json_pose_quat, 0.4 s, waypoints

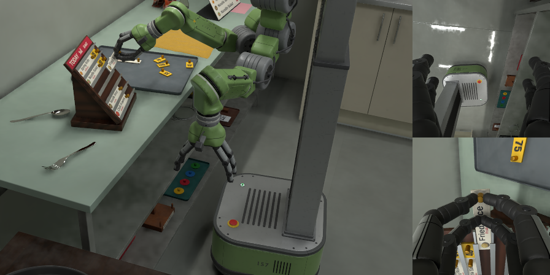R 608 75 146, 79 8 -61, -61 -2 -79, 4, tips 19 -11 146, 18 10 146, -18 4 146, -18 -6 146. L 186 583 90, 0 0 -100, 100 -8 0, 126, tips 18 74 147, 18 -74 147, -18 -74 147, -18 74 147. Base. Camera -12 1671 927, 15 -82 -56, -98 -21 4
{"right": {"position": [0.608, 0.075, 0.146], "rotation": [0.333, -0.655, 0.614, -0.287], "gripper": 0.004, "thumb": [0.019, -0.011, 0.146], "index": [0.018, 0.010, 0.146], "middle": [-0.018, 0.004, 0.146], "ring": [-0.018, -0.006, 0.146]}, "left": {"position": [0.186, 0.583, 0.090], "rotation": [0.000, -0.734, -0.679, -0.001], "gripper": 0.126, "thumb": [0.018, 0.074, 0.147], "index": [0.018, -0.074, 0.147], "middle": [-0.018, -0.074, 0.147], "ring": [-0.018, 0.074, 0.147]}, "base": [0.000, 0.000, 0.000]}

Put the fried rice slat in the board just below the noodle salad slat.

{"right": {"position": [0.597, 0.182, 0.145], "rotation": [0.334, -0.656, 0.613, -0.286], "gripper": 0.000, "thumb": [0.019, 0.005, 0.137], "index": [0.018, -0.014, 0.133], "middle": [-0.018, -0.020, 0.132], "ring": [-0.018, 0.019, 0.132]}}
